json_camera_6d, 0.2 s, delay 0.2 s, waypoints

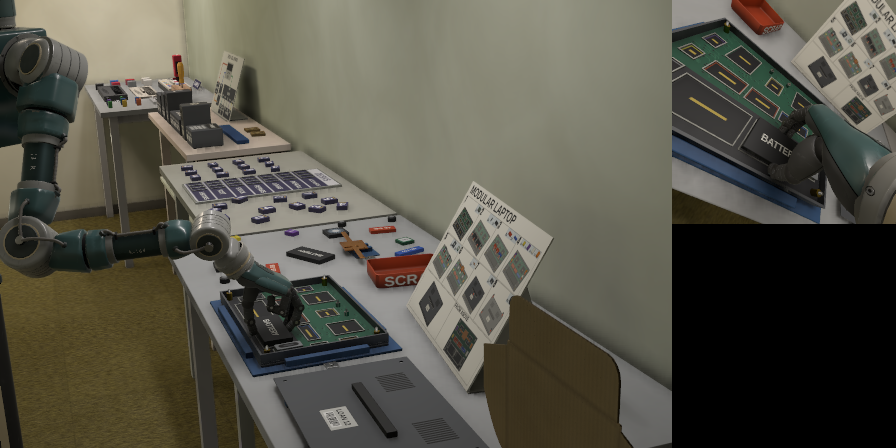R -120 189 1765, 4 96 29, 94 -13 30, 50, tips 15 12 125, 24 77 125, 6 77 125, -10 43 56, -22 42 51. Base. Camera 704, -4 -96 -28
{"arm": {"position": [-0.120, 0.189, 1.765], "rotation": [-0.326, -0.260, 0.909, 0.945, -0.126, 0.303], "gripper": 0.050, "thumb": [0.015, 0.012, 0.125], "index": [0.024, 0.077, 0.125], "middle": [0.006, 0.077, 0.125], "ring": [-0.010, 0.043, 0.056], "little": [-0.022, 0.042, 0.051]}, "base": [0.000, 0.000, 0.000]}

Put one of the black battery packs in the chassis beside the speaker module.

{"arm": {"position": [-0.119, 0.194, 1.766], "rotation": [-0.322, -0.253, 0.912, 0.946, -0.127, 0.299], "gripper": 0.036, "thumb": [0.015, 0.016, 0.125], "index": [0.024, 0.076, 0.125], "middle": [0.006, 0.076, 0.125], "ring": [-0.009, 0.041, 0.057], "little": [-0.021, 0.041, 0.052]}, "base": [0.000, 0.001, 0.000]}
